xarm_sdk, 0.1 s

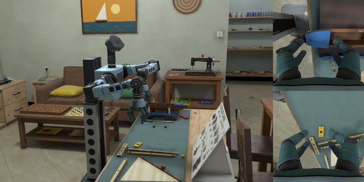R 370 -556 150, 0 1 -100, 96 -27 0, 51, tips 19 -33 132, 19 34 131, -19 34 131, -19 -35 131. L 298 -13 115, 1 0 -100, 100 -1 1, 73, tips 19 44 131, 19 -45 131, -19 -44 131, -19 44 131. Base. Camera 694 -2080 687, -21 95 -23, 98 21 -2
right.set_servo_cartesian([370.4, -556.1, 150.3, -179.8, -0.3, 74.1])
right.set_gripper_position(388)
right.move_thumb(18.5, -33.4, 131.6)
right.move_index(18.6, 33.8, 131.1)
right.move_middle(-18.6, 34.5, 131.2)
right.move_ring(-18.6, -34.7, 131.3)
left.set_servo_cartesian([298.3, -13.5, 115.1, 179.6, -0.1, 89.6])
left.set_gripper_position(554)
left.move_thumb(18.8, 44.1, 131.3)
left.move_index(18.6, -44.8, 131.2)
left.move_middle(-18.6, -43.9, 130.6)
left.move_ring(-18.6, 43.9, 130.9)
base.move(0.0, 0.0, 0.0)

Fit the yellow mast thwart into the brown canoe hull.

right.set_servo_cartesian([373.5, -580.5, 107.6, -180.0, -0.3, 73.9])
right.set_gripper_position(351)
right.move_thumb(18.5, -29.7, 131.4)
right.move_index(18.6, 28.4, 130.6)
right.move_middle(-18.6, 28.6, 130.6)
right.move_ring(-18.6, -28.8, 130.8)
left.set_servo_cartesian([305.5, 21.1, 150.0, 179.7, -0.2, 87.8])
left.set_gripper_position(552)
left.move_thumb(18.8, 44.9, 131.2)
left.move_index(18.6, -44.4, 131.2)
left.move_middle(-18.6, -44.3, 130.6)
left.move_ring(-18.6, 44.3, 130.9)
base.move(0.0, 0.1, 0.0)
